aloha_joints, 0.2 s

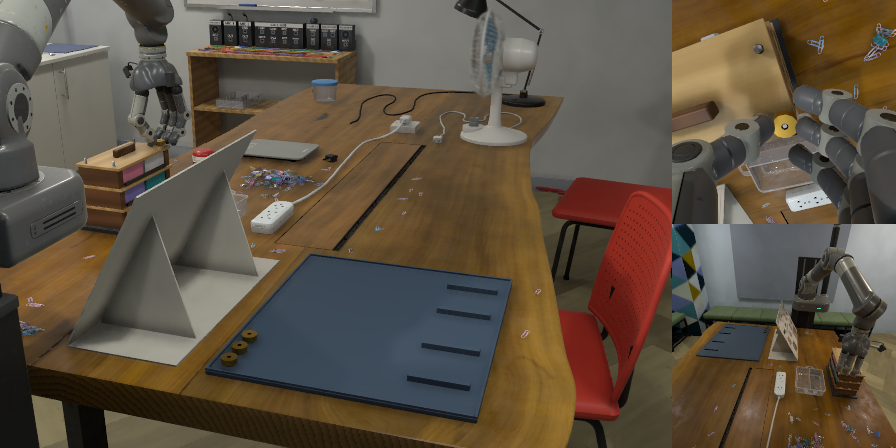R joints -13 54 -2 61 -19 77 11, 752 148 175, 0 0 -100, 93 -38 -1, 18, tips 0 -21 175, 30 16 176, 0 21 179, -30 16 176. Torso joints 752. Base. Camera -765 -787 609, 89 30 -35, 32 -95 0
[-0.231, 0.944, -0.042, 1.067, -0.337, 1.341, 0.198, 0.12, 0.000, -0.021, 0.175, 0.030, 0.016, 0.176, 0.000, 0.021, 0.179, -0.030, 0.016, 0.176, 0.752, 0.000, 0.000, 0.000]

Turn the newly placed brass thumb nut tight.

[-0.285, 0.948, -0.145, 1.066, -0.253, 1.344, 0.617, 0.02, 0.000, -0.014, 0.173, 0.030, 0.017, 0.176, 0.000, 0.013, 0.176, -0.030, 0.016, 0.176, 0.752, 0.000, 0.000, 0.000]
